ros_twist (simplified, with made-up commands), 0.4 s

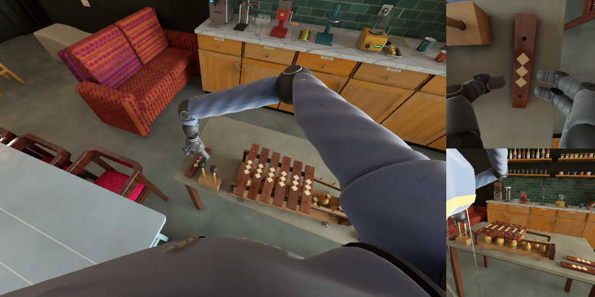R 657 185 72, -1 0 -100, 45 89 -1, 50, tips 0 -37 160, 15 35 161, -15 35 161. Base. Camera 131 3 929, 57 3 -82, 5 -100 0

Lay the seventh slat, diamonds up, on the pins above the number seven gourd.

twist: {linear: {x: 0.003, y: 0.007, z: -0.067}, angular: {x: 0.00, y: 0.00, z: 0.00}}
gripper: {position: 0.050}
thumb: {thumb_x: 0.000, thumb_y: 0.000, thumb_z: 0.000}
index: {index_x: 0.000, index_y: 0.000, index_z: 0.000}
middle: {middle_x: 0.000, middle_y: 0.000, middle_z: 0.000}
cmd_vel: {linear: {x: 0.000, y: 0.000}, angular: {z: 0.000}}
